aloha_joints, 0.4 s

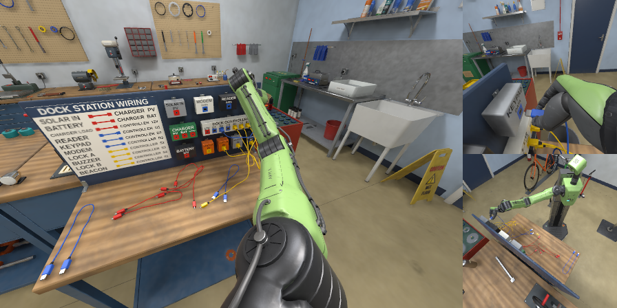R joints 51 71 68 -101 100, 379 -790 335, 41 -49 -77, -74 -67 4, 5, tips 15 32 125, 17 57 126, 7 45 62, -10 44 56. Torso joints 691. Base. Head -60 36. Camera 94 -77 582, 41 -70 -58, -86 -50 0
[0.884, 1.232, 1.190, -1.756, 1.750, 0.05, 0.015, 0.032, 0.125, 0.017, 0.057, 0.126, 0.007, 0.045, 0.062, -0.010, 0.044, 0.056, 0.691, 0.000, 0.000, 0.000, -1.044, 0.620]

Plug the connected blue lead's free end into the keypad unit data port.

[0.884, 1.233, 1.189, -1.756, 1.750, 0.00, 0.016, 0.047, 0.120, 0.019, 0.043, 0.120, 0.007, 0.045, 0.062, -0.010, 0.044, 0.056, 0.691, 0.000, 0.000, 0.000, -1.043, 0.620]
